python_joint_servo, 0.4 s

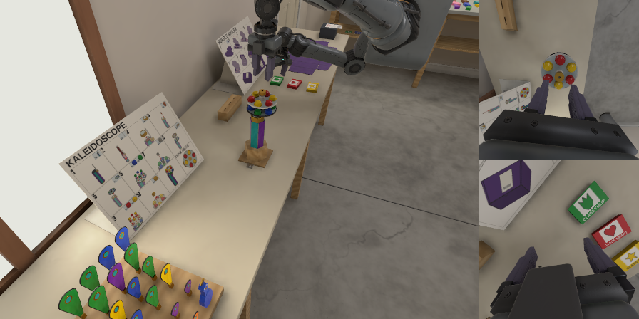R joints 10 11 -20 108 17 -107 38, 479 -204 93, 16 -9 -98, -56 -83 -1, 94. L joints 138 54 -127 127 -77 24 -123, 387 283 340, 0 0 -100, -98 18 0, 40. Torso joints 466. Base. Camera 106 1159 778, 29 -68 -67, -92 -38 -1
right.servo_j([0.167, 0.186, -0.358, 1.882, 0.304, -1.870, 0.655])
right.gripper.move(0.094)
left.servo_j([2.417, 0.935, -2.210, 2.215, -1.352, 0.421, -2.152])
left.gripper.move(0.040)
torso.move(0.466)
base.move(0.000, 0.000, 0.000)

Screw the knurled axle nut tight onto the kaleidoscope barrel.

right.servo_j([0.168, 0.187, -0.358, 1.883, 0.304, -1.873, 0.656])
left.servo_j([2.515, 0.904, -2.245, 2.198, -1.356, 0.506, -2.165])
torso.move(0.465)
